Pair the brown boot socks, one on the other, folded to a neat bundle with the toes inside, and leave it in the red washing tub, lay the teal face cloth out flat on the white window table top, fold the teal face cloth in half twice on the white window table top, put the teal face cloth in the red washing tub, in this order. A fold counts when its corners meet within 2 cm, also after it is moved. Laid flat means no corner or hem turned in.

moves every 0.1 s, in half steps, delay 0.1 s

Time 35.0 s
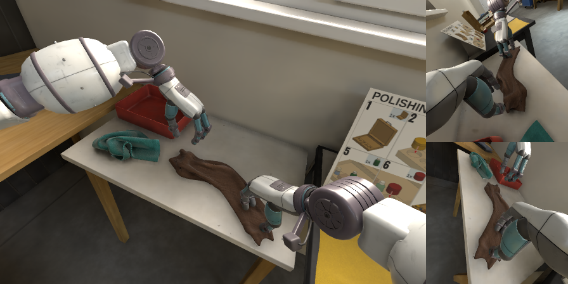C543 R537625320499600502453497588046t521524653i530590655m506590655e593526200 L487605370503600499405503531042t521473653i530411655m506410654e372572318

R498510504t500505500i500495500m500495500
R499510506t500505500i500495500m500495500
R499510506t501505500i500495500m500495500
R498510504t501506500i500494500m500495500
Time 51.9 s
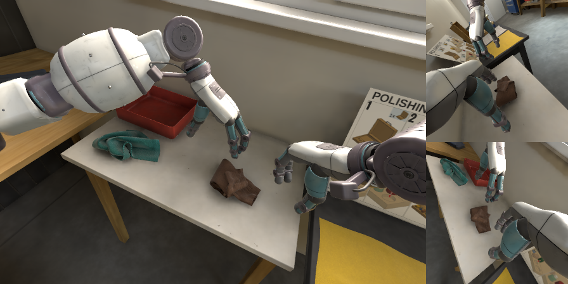C543 R548593318500600498476502597059t521519653i530598655m506598654e597511190 L504593354500600501410500544119t521512652i530373654m506372654e387570320

R445518550496482498500e488510580 L421494546498500501500
R432520563493478498500e481510603 L438496538
R427522572493476498500e474512611 L452496529
R429526568493476498500i500501500 L458498525
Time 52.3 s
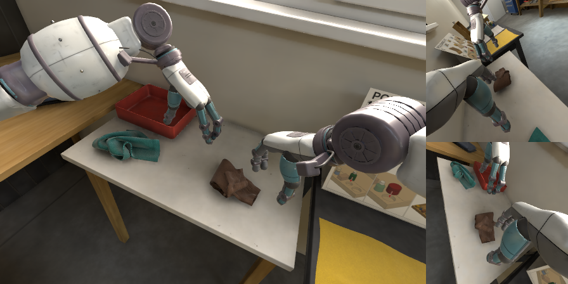C543 R537596328502600495464505593079t521508653i530607655m505607654e595513206 L488592363500600500410500544119t521512652i530373654m506372654e375568321

R435528560495478496500 L465496520t501500500
R453540541498484497500 L475498514
R473554521499492498500 L488498507t501501500
R492562506e488526517 L497498502t502501500
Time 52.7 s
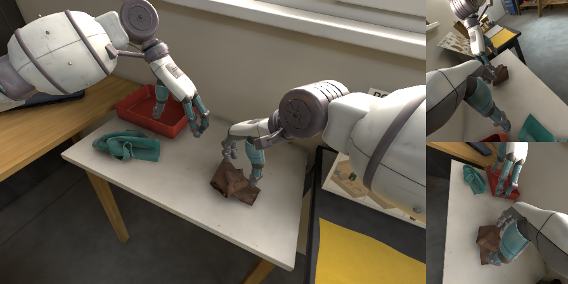C543 R523602340505599491450510586080t521508653i530608655m505608654e588517226 L480591368500600500410500544119t522512652i530373654m506372654e370567322

R503560498e494522505
R513540480 Lt499500500
R520516467
R527500459 L506500495t498500500
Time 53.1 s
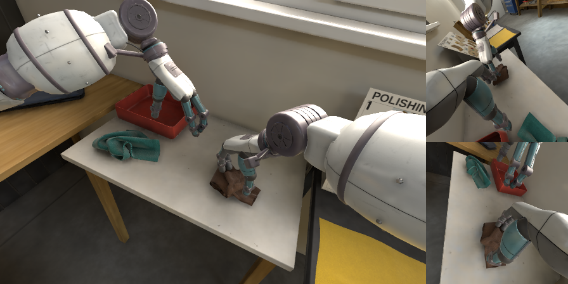C543 R523614340505599490449511585080t521508653i530608655m505608654e587522228 L479591368500600500410500544119t523512652i530373654m506372654e370567322

R526496455 L514502489
R529492455 L522504486
R530492454 L526502485
R533498454500498500500 L531502484
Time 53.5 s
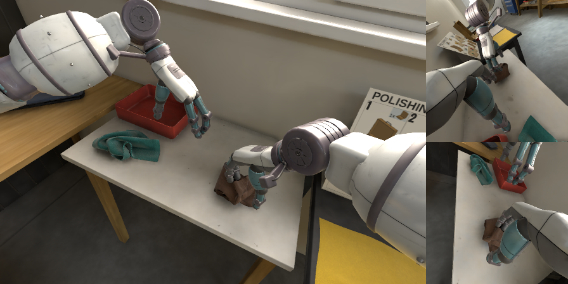C543 R529614330506599491449510586080t521508653i530608655m505608654e590521217 L482591366500600500410500544119t521512652i530373654m506372654e372567322

R534506456500496500500e514486456 L531502484
R534512459498494501500 L529504482
R536512462 L531504481
R537496466501502502500 L543508477500502500500
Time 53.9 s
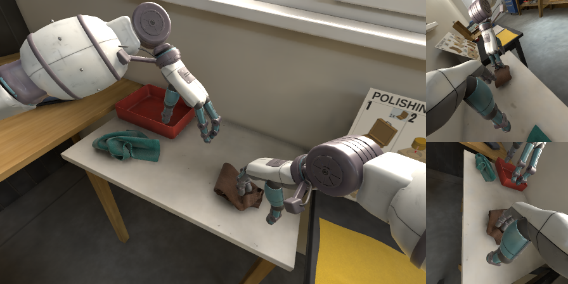C543 R536614321506600492447510584080t521508653i530608655m505608654e594519207 L488592363500600500410500544119t521512652i530373654m506372654e376568322

R538470473504510502500 L558508470500504500500
R540442477505520504500 L573512461500508500500
R541426478508526504500 L585514457500510500500
R539420482508528504500e510464434 L585514457502510499500
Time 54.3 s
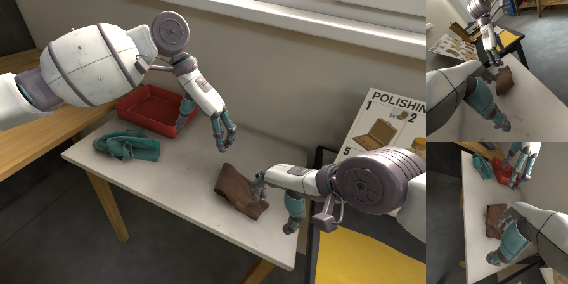C543 R544609315503600494453507588080t521508653i530608655m505608654e596516196 L500594357499600500412500547119t521512652i530373654m506372654e385569321

R535428483508526504500e506468445 L576514461502508499500
R526444488507520502500 L558512470
R515466491503514500500 L540510479499504498500
R508482497 L519504493
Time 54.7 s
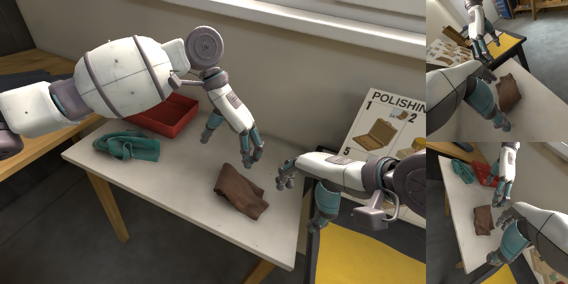C543 R552594311500600500470500595080t521508653i530608655m505608654e598509183 L517597348499600500414499552119t521512652i530373654m506372654e399569319

R503494500 L504500499
L500500500
hold
R502500499t500502500i500498500m500498500 L500502497
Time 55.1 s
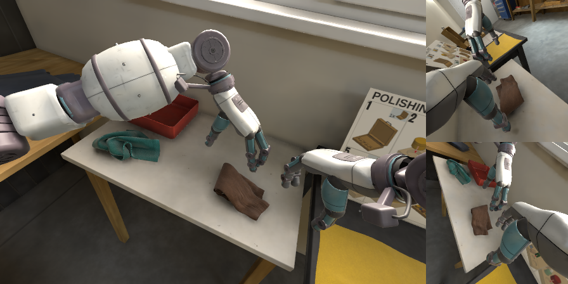C543 R552591311500600500473500596080t521508653i530608655m505608654e598508181 L519597347500600500415500553119t521512652i530373654m506372654e401569319

R508498491501502502500t500506500i500495500m500495500 L507516489500504500500t500502500i500497499m500498500
R515494483t500509500i500492500m500492500 L514536482500510500500
R523490474500502500500t500511500i500490500m500490500 L521560471500516500500
R528488471500504500500t500511500i500489500m500489500 L523576467501518502500
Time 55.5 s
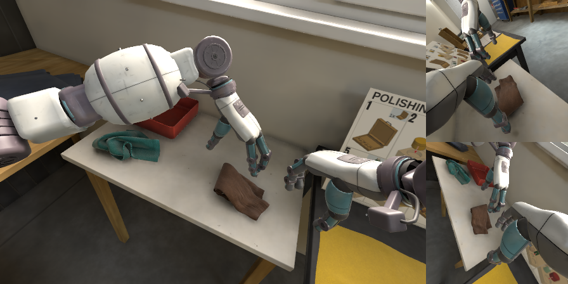C543 R554591309500600500474500596070t521513653i530603655m506603654e598508179 L521601345500600500417500556119t521514652i530371654m506370654e403571317

R522492476t500510500i500489500m500489500 L518584474501514502500
R513494485t500509500i500489500m500489500 L511578484502508499500
Rt500509500i500495500m500495500 L504564495
R500500500498502501500t500503500i500495500m500495500 L500546497500502500500
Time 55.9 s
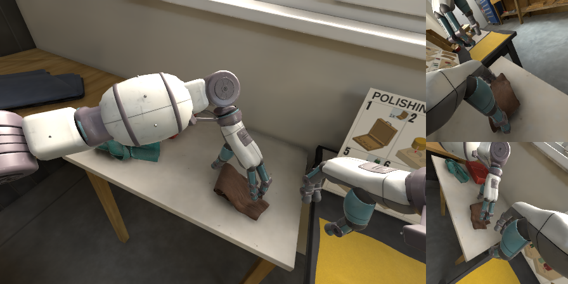C543 R559589304500600501475499597043t521526653i530589655m506589655e597506172 L524618340500600500423500564119t521514651i530370654m506370654e407575313

Rt500503500i500496500 L500522500
R502500499500500500500i500498500m500499500
R502500499t501512498i500493498m500496499
Rt500502500i500499500m500499500
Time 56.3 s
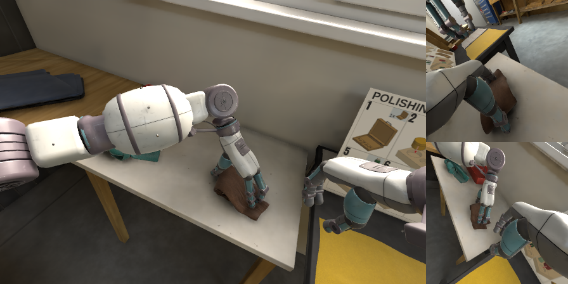C543 R559589304499600500476500597033t521530653i530584655m506584655e597506172 L525624339500600500424500565119t521514651i530370654m506370654e408576311

Rt500505499i500496499m500497499
Rt499496501i500503501m500501501
R501500502m500501500
hold
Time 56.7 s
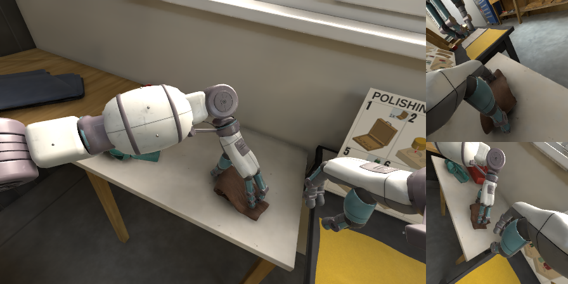C543 R559589304499600500476500597027t522535653i530582654m506583654e597506172 L525624339500600500424500565119t521514651i530370654m506370654e408576311

hold
hold
hold
L500502500
L500504500
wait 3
L500504500
hold
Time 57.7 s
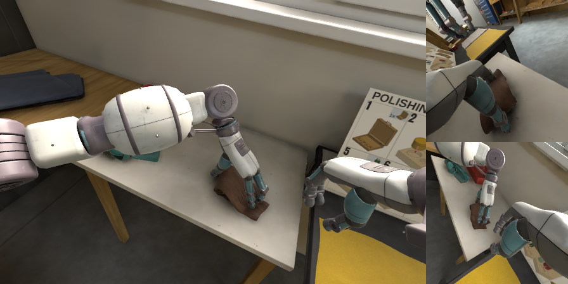C543 R559589304499600500476500597030t521533653i530583655m506583654e597506172 L525624339500600500424500565119t521514651i530370654m506370654e407576311

hold
L500504500m500500501
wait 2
Lt500493502i500503501m500503500
Lt500491502i500505501m500505500
hold
Li500505500m500505500
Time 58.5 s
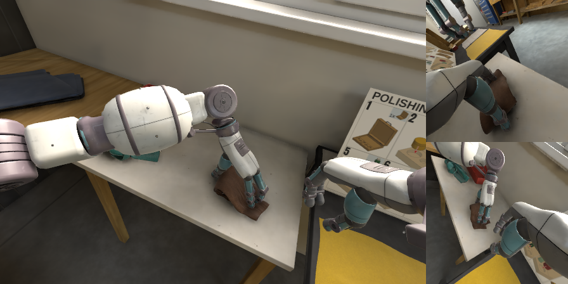C543 R559589304499600500476500597030t521533653i530583655m506583654e597506172 L525624339501600500424501565116t521509653i530373655m506371654e407576311

Li500505500m500505500
Li500505500m500506500
L500504500t500504500i500505500m500506501
Li500505500m500506501
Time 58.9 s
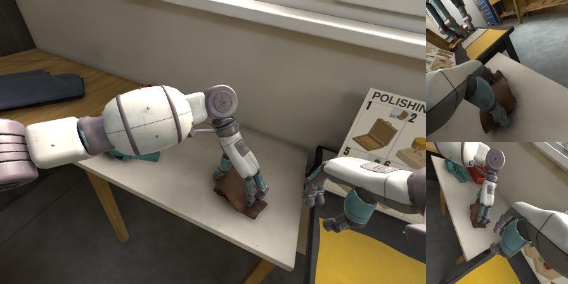C543 R559589304499600500476500597030t521533653i530583655m506583654e597506172 L525624339501600500424501565107t521505653i530380655m506375654e407576311

Li500505500m500506500
Li500505500
Li500505500m500506500
Lt500501500i500505500m500506501
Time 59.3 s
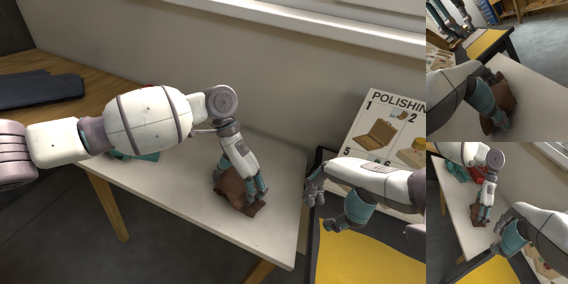C543 R559589304499600500476500597030t521533653i530583655m506583654e597506172 L525624339501600500424501565105t521509653i530386655m506380654e408576311

Li500505500m500506501
Li500505500m500506501
Li500505500m500505500
Li500505500m500505500
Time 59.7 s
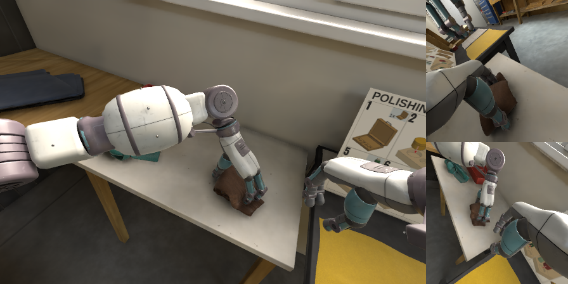C543 R559589304499600500476500597030t521533653i530583655m506583654e597506172 L525624339501600500424501565101t521510653i530392654m506385654e408576311

Li500505500m500505500
Li500505500m500505500
Li500505500m500505500
Li500505500m500505500
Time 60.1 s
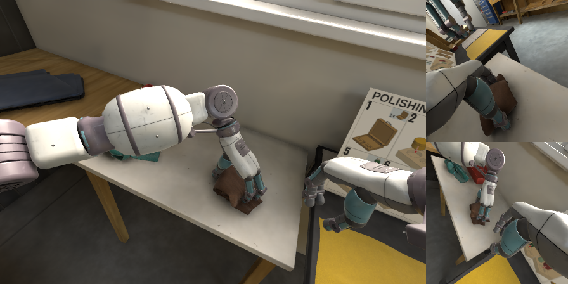C543 R559589304499600500476500597030t521533653i530583655m506583654e597506172 L525624339501600500424500565096t521510653i529397654m506390654e408576311

Li500505500m500505501
Li500505500m500505501
Li500505500m500505500
Li500505500m500505500
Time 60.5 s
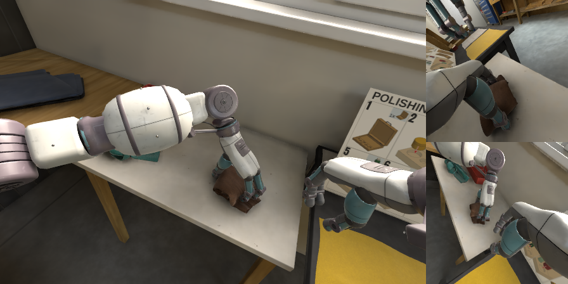C543 R559589304499600500476500597030t521533653i530583655m506583654e597506172 L525624339501600500424500565091t521510653i529403655m506395654e408576311

Li500505500m500505500
Li500505500m500505500
Li501505500m500505500
Li501505500m500504500
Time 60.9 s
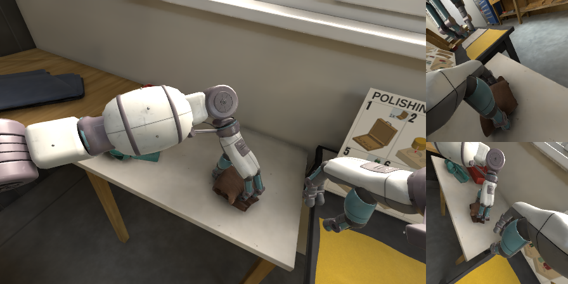C543 R559589304499600500476500597030t521533653i530583655m506583654e597506172 L525624339500600500424500565085t521510653i529408655m506400654e408576311

Li500505500m500504500
Li500505500m500504501
Li500505500m500504501
Li500505500m500504500
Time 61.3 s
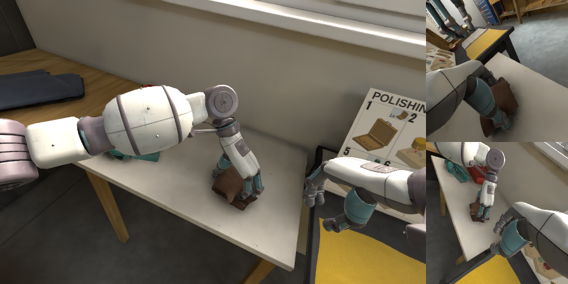C543 R559589304499600500476500597030t521533653i530583655m506583654e597506172 L525624339500600500424500565080t521510653i530414655m506405654e408576311

Li500506500m500505500
Li500506500m499505500
Li500506500m499504500
Li500506499m500504500
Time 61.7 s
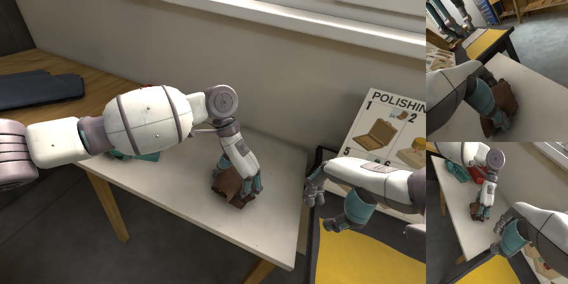C543 R559589304499600500476500597030t521533653i530583655m506583654e597506172 L525624339500600500424500565074t521510653i530420655m506411654e408576311

Li500507499m500504500
Li500506500m500504501
Lm500504501
Li500505500m500504500
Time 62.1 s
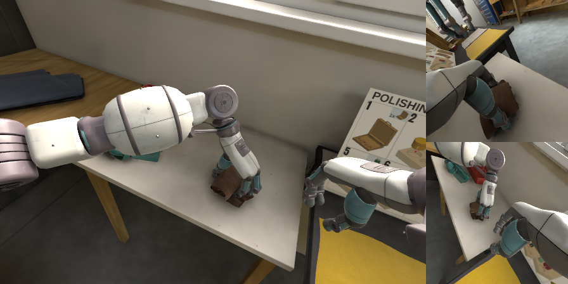C543 R559589304499600500476500597030t521533653i530583655m506583654e597506172 L525624339500600500424500565068t521510653i530426655m506416654e408576311

Li500507500m500505500
Li500507499m500505500
Li500507499m500504500
Li500507499m500505500
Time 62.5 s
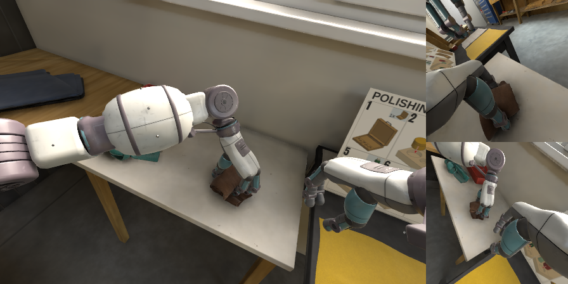C543 R559589304499600500476500597030t521533653i530583655m506583654e597506172 L525624339500600500424500565062t521510653i530432655m506422654e408576311

Lm500504500
Lm500504500
Lm500504500
Lm500504501
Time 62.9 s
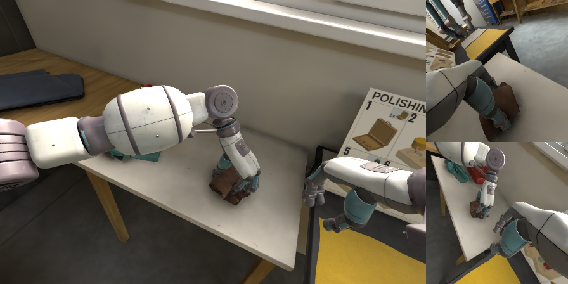C543 R559589304499600500476500597030t521533653i530583655m506583654e597506172 L525624339500600500424500565057t521510653i530438655m506427654e408576311

Lm500504501
Lm500504500
Lm500505500
Lm500505500
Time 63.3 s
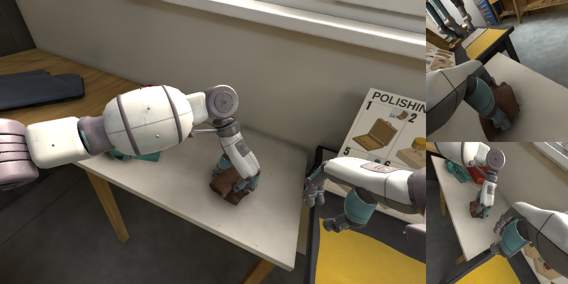C543 R559589304499600500476500597030t521533653i530583655m506583654e597506172 L525624339500600500424500565054t521510653i530439654m506433654e408576311

Lm500504500
Lt500494501i500502499m500500499
Lt500481504i499510496m500503498
Lt501470504i499516493m501506497
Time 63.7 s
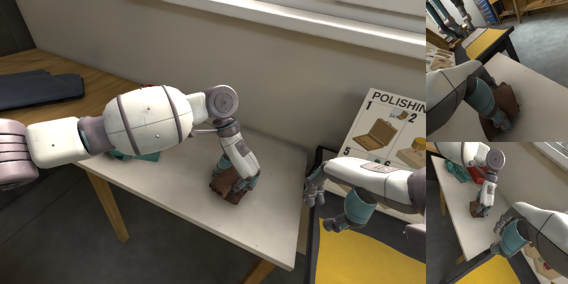C543 R559589304499600500476500597030t521533653i530583655m506583654e597506172 L525625339500600500424500565050t521509653i530440654m506437654e408576311

Lt501470502i499516492m501508496
hold
Lt500485500
hold
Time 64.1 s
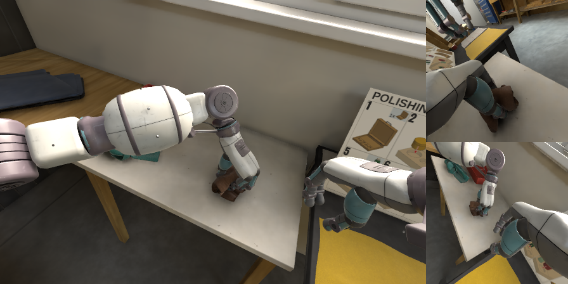C543 R559589304499600500476500597030t521533653i530583655m506583654e597506172 L525625339500600500424499565019t522487657i528450650m507444650e408576311

Lt501486500
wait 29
L500490500
L500468500
L501440502
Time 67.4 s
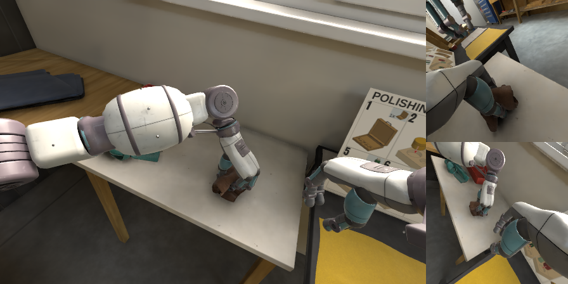C543 R559589304499600500476500597030t521533653i530583655m506583654e597506172 L525624339500600500424499565019t522486657i529449650m507444650e408576311

L501416502
L493404508500498500500
L483406521502498499500
R498500501 L467426543502496499500
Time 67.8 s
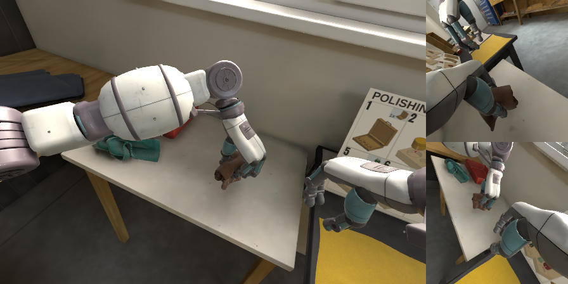C543 R559589304499600500476500597030t521533653i530583655m506583654e597506172 L524608340500600501423500564019t522486657i529449650m507444650e407572315

L447458566503494498500
L436484580503492498500
L432494585505492496500
L432496585505492496500
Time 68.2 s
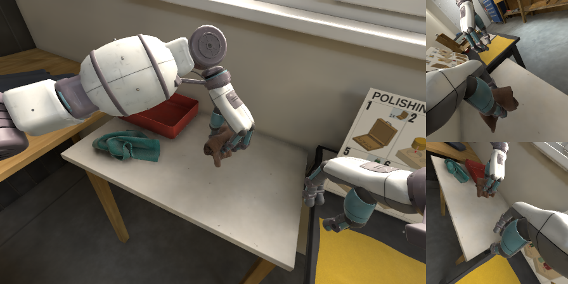C543 R559589304499600500476500597030t521533653i530583655m506583654e597506172 L514597353502600503421500561019t521486657i529449650m507444650e399568320

L432496583505492496500
L434498584506490498500
L434498584506490498500
L434496584508492497500
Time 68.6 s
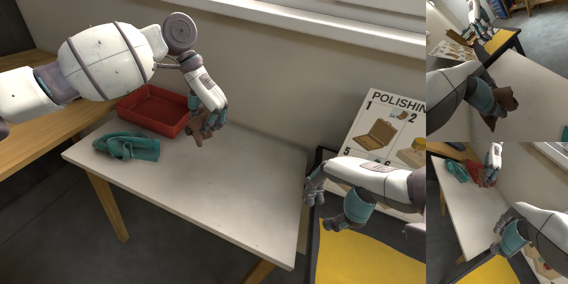C543 R559589304499600500476500597030t521533653i530583655m506583654e597506172 L500596371505600507417500556019t521486657i529449650m507444650e389565323

L432498583508492497500
L432496583506490498500
L432496583506490498500
L434496584506492498500e471474518
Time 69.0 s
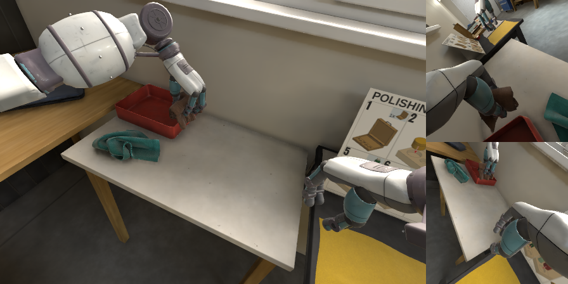C543 R559589304499600500476500597030t521533653i530583655m506583654e597506172 L485595390507599511413500550019t520486657i529449650m507444650e382562326

L435496583506492498500e475472517
L436496580507492499500e480474513
L439496575507492499500e484476512
L451500561506492498500e490480510
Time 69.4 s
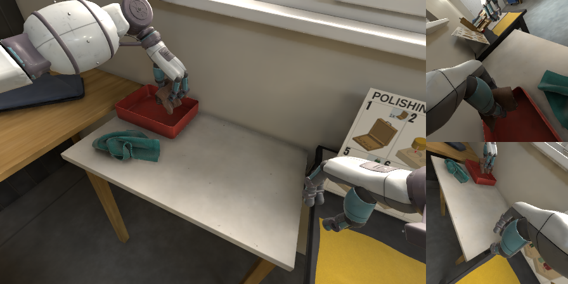C543 R559588304499600500476500597030t521533653i530583655m506583654e597506172 L471594408508598516410500545019t520486657i529449650m507444650e377556330

L464498545504494499500e493486508
L479494529e498488504
Le496498501
L501500502503500500500
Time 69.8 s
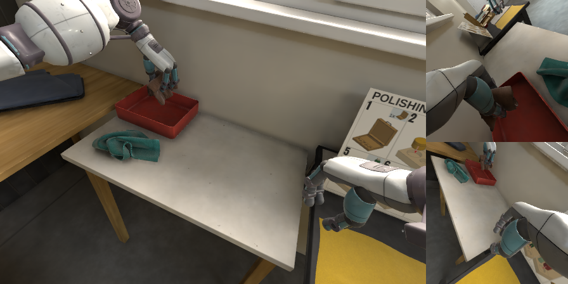C543 R559589304499600500476500597030t521533653i530583655m506583654e597507172 L463594418508598518409500541018t520486657i529449650m507444650e376552332

hold
hold
R500500500
hold
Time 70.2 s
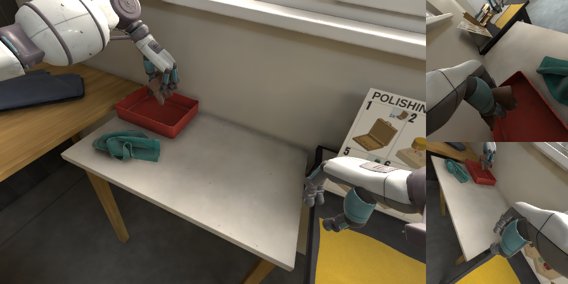C543 R559589304499600500476500597030t521533653i530583655m506583654e597506172 L463594419508598519409500541018t520486657i529449650m507444650e376553331

hold
hold
hold
hold
